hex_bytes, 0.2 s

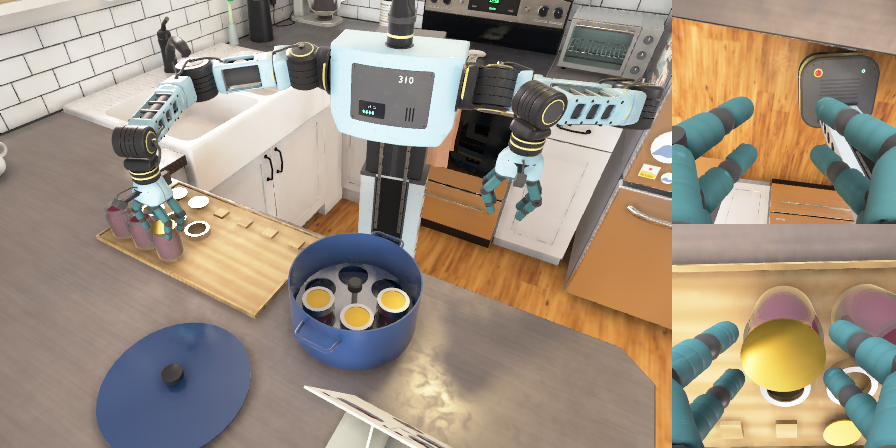R -405 653 784, 0 100 0, -86 0 51, 57, tips 19 -36 131, 19 37 131, -19 36 131, -19 -36 131. L 353 534 708, 0 100 0, -94 0 35, 38, tips 18 27 131, 19 -27 131, -19 -27 131, -19 27 131. Base. Camera 754, 0 64 77, 100 -1 0

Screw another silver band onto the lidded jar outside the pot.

7FF7FC7D28008008007C1800800800800800800800800800800800800800800800800800800A94800800800800800800800800800800800800800800800
